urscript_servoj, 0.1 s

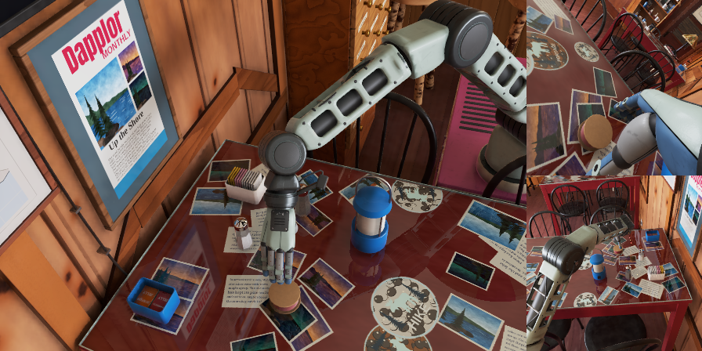R joints 46 39 10 71 29 52 -69, 914 -506 870, -1 -1 -100, 97 26 -1, 81, tips 13 -10 103, 18 89 104, 3 90 105, -11 90 102, -24 88 86. Camera 1398 -276 1649, -62 -33 -71, -39 92 -9
servoj([0.8038, 0.6815, 0.1716, 1.2316, 0.5132, 0.9017, -1.2078])
rq_move(0)
set_thumb([0.013, -0.010, 0.103])
set_index([0.018, 0.089, 0.104])
set_middle([0.003, 0.090, 0.105])
set_ring([-0.011, 0.090, 0.102])
set_little([-0.024, 0.088, 0.086])

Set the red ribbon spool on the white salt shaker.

servoj([0.7758, 0.7191, 0.1692, 1.1955, 0.5061, 0.8835, -1.1882])
